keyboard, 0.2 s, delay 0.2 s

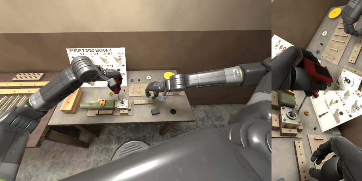R 101 528 338, -1 100 0, -79 -1 61, 13, tips 15 33 125, 24 61 126, 7 61 125, -9 41 66, -21 39 59. L -110 422 339, 0 100 0, -53 0 -85, 36, tips 16 -21 124, 21 -72 126, 4 -72 125, -12 -70 122, -28 -67 109. Base. Head -17 53. Camera 641, 0 81 59, 100 0 0

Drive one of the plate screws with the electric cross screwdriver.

L> x15
